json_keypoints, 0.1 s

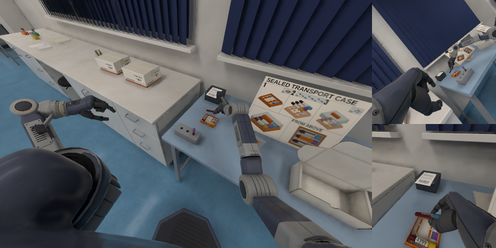R 699 54 72, 14 55 -83, 97 -24 0, 0, tips 15 38 124, 16 60 125, 7 45 63, -10 42 56, -22 42 51. L 363 491 206, 44 -45 -78, -54 56 -62, 23, tips 15 -20 124, 15 -73 125, 6 -43 74, -10 -41 66, -21 -39 60. Base. Head 20 48. Camera 107 29 596, 62 23 -75, 35 -94 0
{"right": {"points": [682.4, -11.7, 171.6, 689.1, 56.1, 72.3, 708.5, 51.4, 72.4], "thumb": [15.1, 37.9, 123.7], "index": [15.7, 59.6, 124.8], "middle": [6.7, 45.3, 62.8], "ring": [-10.5, 42.5, 56.1], "little": [-21.9, 41.5, 51.3]}, "left": {"points": [310.3, 544.5, 300.0, 351.1, 503.1, 192.8, 374.5, 479.1, 219.7], "thumb": [15.1, -20.4, 124.4], "index": [15.1, -73.3, 125.4], "middle": [6.2, -43.4, 74.0], "ring": [-9.7, -40.6, 66.4], "little": [-21.2, -39.1, 59.8]}, "base": [0.0, 0.0, 0.000], "head": [0.353, 0.846]}

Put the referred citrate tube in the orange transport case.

{"right": {"points": [677.7, -9.3, 142.9, 687.7, 57.6, 43.3, 706.9, 52.1, 43.5], "thumb": [16.0, 50.4, 119.1], "index": [17.5, 48.3, 121.1], "middle": [6.7, 45.5, 63.0], "ring": [-10.2, 42.4, 56.2], "little": [-21.2, 40.6, 52.1]}, "left": {"points": [310.5, 544.6, 299.8, 351.2, 503.2, 192.6, 374.8, 479.1, 219.6], "thumb": [15.2, -20.1, 124.4], "index": [14.6, -73.3, 125.3], "middle": [6.2, -44.1, 74.1], "ring": [-9.7, -40.6, 66.5], "little": [-20.6, -39.1, 59.4]}, "base": [-0.1, 0.0, 0.000]}
